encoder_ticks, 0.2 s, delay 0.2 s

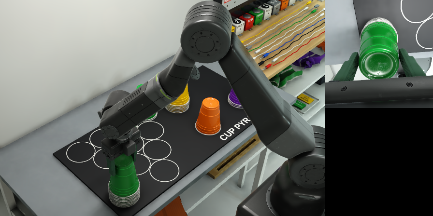R joints -36 49 87 0 44 36, 505 246 157, -1 0 -100, 0 -100 0, 71. Torso joints 533. Base. Camera -198 806 1143, 53 -55 -65, -70 -71 2
1636,2601,3043,2049,2552,2459,71,533,0,0,2048

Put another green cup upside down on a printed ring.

1635,2593,3043,2049,2557,2460,68,533,0,0,2048
